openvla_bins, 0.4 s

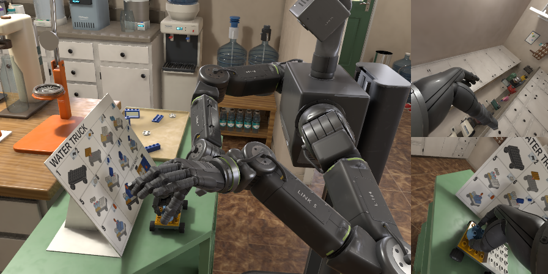R -101 201 944, -5 87 48, -100 -6 2, 17, tips 13 19 104, 13 60 105, 6 36 60, -9 34 54, -18 33 48. L -83 103 549, -71 66 -24, 36 63 68, 81, tips 13 10 103, 18 -89 104, 3 -90 105, -11 -90 102, -24 -88 86. Base. Camera 690, 4 -88 -47

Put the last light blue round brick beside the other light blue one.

128 130 129 128 128 128 43 128 128 128 128 128 128 128 128 128 128 128 128 128 128 128 128 128 128 128 128 128 255 128 128 128 128 128 128 128 128 128 128 128 128 128 128 128 128 128 128
